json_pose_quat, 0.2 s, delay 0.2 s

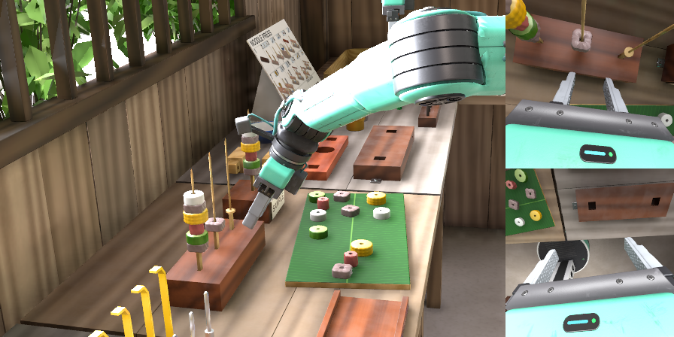R 471 -380 310, 0 0 -100, 0 -100 0, 110. L 710 137 109, 50 -6 -87, -11 -99 1, 47. Camera 476 1330 608, 18 -93 -32, -98 -17 -6
{"right": {"position": [0.471, -0.380, 0.310], "rotation": [0.000, 1.000, 0.000, -0.001], "gripper": 0.110}, "left": {"position": [0.710, 0.137, 0.109], "rotation": [0.017, 0.965, -0.054, 0.258], "gripper": 0.047}}

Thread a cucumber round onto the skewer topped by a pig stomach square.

{"right": {"position": [0.471, -0.381, 0.310]}, "left": {"position": [0.647, 0.054, 0.089], "rotation": [0.017, 0.965, -0.055, 0.255]}}
